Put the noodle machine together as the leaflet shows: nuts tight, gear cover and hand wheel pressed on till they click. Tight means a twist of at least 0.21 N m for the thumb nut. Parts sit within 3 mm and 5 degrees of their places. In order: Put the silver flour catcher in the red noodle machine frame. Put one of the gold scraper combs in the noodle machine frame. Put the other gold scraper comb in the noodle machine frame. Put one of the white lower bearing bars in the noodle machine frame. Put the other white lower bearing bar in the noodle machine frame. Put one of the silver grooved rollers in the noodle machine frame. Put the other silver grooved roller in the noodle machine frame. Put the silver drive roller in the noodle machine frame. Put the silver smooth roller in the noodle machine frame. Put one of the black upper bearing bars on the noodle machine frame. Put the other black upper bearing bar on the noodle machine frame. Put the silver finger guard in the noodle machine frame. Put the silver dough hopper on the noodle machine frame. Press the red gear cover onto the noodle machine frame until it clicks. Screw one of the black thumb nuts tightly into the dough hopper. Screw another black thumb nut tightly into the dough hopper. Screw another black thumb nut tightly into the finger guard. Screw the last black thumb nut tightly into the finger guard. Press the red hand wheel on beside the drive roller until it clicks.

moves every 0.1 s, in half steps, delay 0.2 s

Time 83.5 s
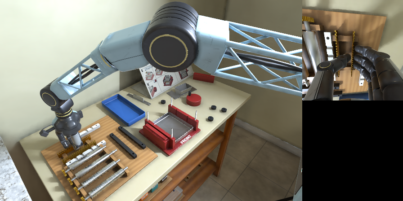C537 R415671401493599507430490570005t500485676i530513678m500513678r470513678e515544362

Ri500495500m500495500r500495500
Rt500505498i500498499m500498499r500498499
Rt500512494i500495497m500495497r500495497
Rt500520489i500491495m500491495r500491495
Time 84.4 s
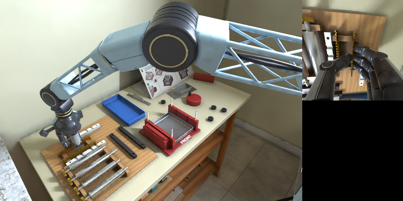C537 R415671401493599507430490570000t500489676i530510678m500510678r470510678e515544362

R504462502
R515458504
R531456511
R552456519
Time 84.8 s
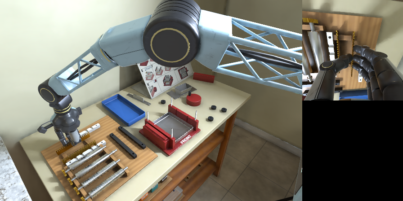C537 R416665401493599507430490570000t500489676i530510678m500510678r470510678e516537361

R575460528
R592464532498500500500
R603466537e546410513
R607468539
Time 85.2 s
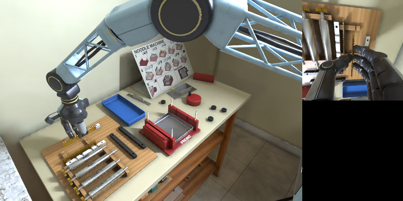C537 R428656405492599507430489570000t500489676i530510678m500510678r470510678e524520363

R607468537498502500500
R607468539
R607468539
R607470537
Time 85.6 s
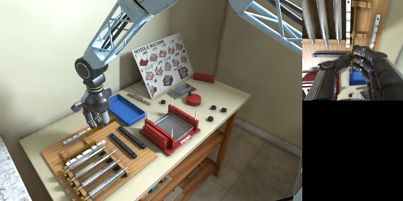C537 R451649413491599506430489571000t500489676i530510678m500510678r470510678e535502367

R607470537
R607468539498502498500
R607468539
R607468539
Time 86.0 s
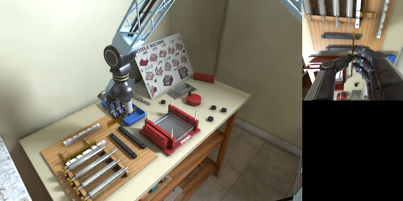C537 R474643421491599506430489571000t500489676i530510678m500510678r470510678e548488373

R607470539498500500500
R605470537
R600476535
R590488533
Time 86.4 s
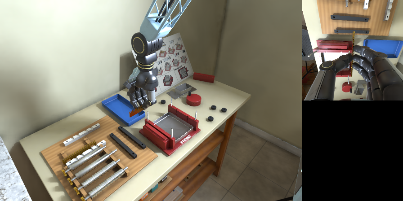C537 R496636429490599505431489572000t500489676i530510678m500510678r470510678e563477379

R569514525498502498500
R546538517
R525560509
R510572503
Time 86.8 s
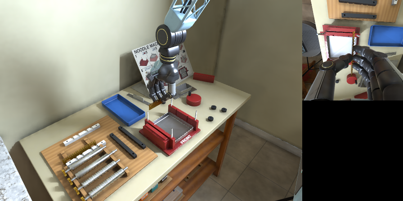C537 R514636435490599504431490572000t500489676i530510678m500510678r470510678e570475385

R502566502
R500550502
R500528500
R502514498
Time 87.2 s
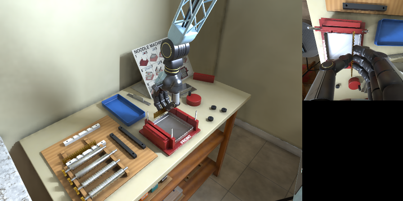C537 R516650436490599504431491572000t500489676i530510678m500510678r470510678e564482392

hold
R500500500
hold
hold
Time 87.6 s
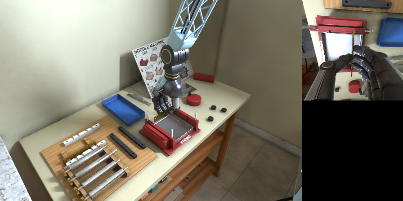C537 R516653436490599504432490572000t500489676i530510678m500510678r470510678e563483393

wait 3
R502502500500500502500
R502506500
R502508502500500502500
R500510500
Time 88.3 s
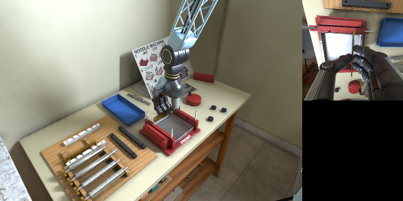C537 R516654436489599504432490572000t500489676i530510678m500510678r470510678e564484394

R502510500
R504506502
R502502504
R500506502504500498500
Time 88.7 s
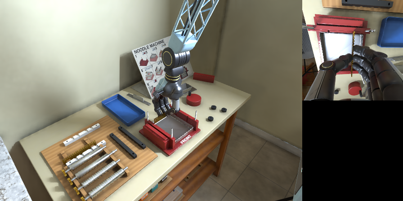C537 R516656436489599504432489572000t500489676i530510678m500510678r470510678e563485395

R498510498505500493500
R498510498
R500510500
R502510500
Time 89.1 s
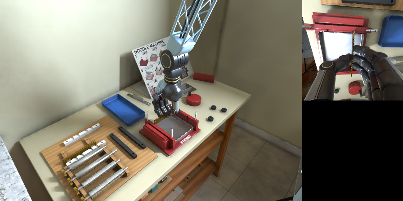C537 R516658436492599506431490572000t500489676i530510678m500510678r470510678e560486392

R500512498
R500512498
R500510500
R500510500
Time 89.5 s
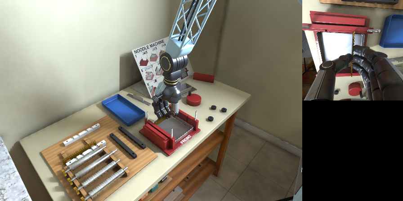C537 R516660436492599506431490572000t500489676i530510678m500510678r470510678e559487393

R500510500
R500510500
R502510500
hold
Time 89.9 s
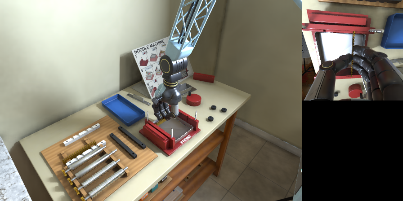C537 R516662436492599506431490572000t500489676i530510678m500510678r470510678e557489394

R500502500
hold
hold
R500504500t500514493i500492496m500492496r500492497
